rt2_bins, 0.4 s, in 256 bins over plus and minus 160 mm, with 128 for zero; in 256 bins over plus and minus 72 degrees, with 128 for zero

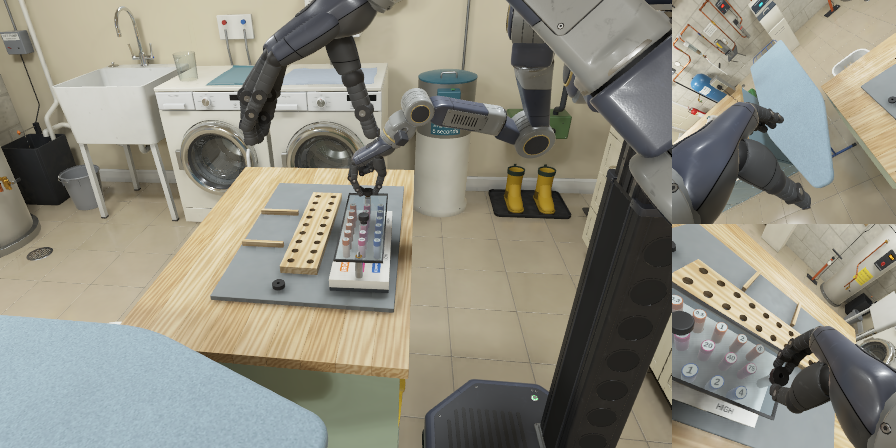R 420 -225 111, 0 0 -100, 100 -5 0, 20, tips 15 28 124, 25 63 126, 6 63 125, -10 43 56, -22 42 51. L 420 360 472, 0 0 -100, -100 0 0, 96, tips 15 12 123, 21 -106 124, 4 -106 125, -13 -107 122, -28 -104 102. Base. Camera 321 816 627, 15 -85 -50, -99 -15 -5

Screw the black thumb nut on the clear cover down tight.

0 128 128 129 128 128 63 241 128 129 127 128 128 128 128 128 128 128 128 128 128 128 128 128 129 128 128 128 128 0 128 128 128 128 128 128 128 128 128 128 128 128 128 128 128 128 128 128
